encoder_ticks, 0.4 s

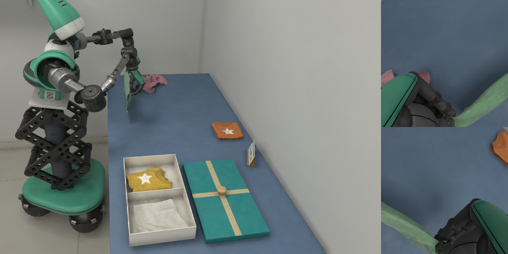R joints 85 55 -58 120 82 -106 59, 421 -176 188, -43 0 -90, 90 0 -43, 0, tips 15 43 124, 22 52 126, 1 51 125, -13 46 122, -28 49 109. L joints 90 46 -65 118 83 -105 68, 416 117 188, -45 0 -89, -89 -1 45, 0, tips 14 -40 124, 22 -50 126, 4 -48 125, -12 -47 121, -28 -49 109. Torso joints 208. Base. Camera 356 -1834 990, 20 83 -52, 98 -19 7
3012,2678,1387,3409,2978,846,2718,0,15,43,124,22,52,126,1,51,125,-13,46,122,-28,49,109,3076,2575,1308,3389,2987,848,2822,0,14,-40,124,22,-50,126,4,-48,125,-12,-47,121,-28,-49,109,208,0,0,2048

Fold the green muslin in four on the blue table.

3012,2677,1386,3408,2977,846,2718,0,21,82,101,18,25,112,5,39,119,-13,46,122,-28,49,109,3076,2574,1308,3388,2986,848,2822,0,21,-81,100,18,-25,112,5,-36,118,-12,-47,121,-28,-49,109,208,0,0,2048
